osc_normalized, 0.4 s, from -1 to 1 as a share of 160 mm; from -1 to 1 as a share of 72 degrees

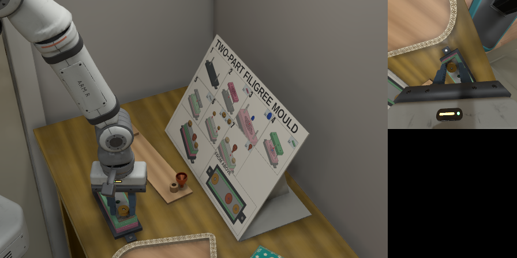R 295 -254 64, 0 0 -100, -50 87 0, 30. Base. Camera -438 -882 1093, 65 40 -65, 52 -86 0

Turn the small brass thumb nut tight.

[-0.003, 0.000, -0.002, 0.002, 0.000, 0.662, 0.45, 0.000, 0.000, 0.000]
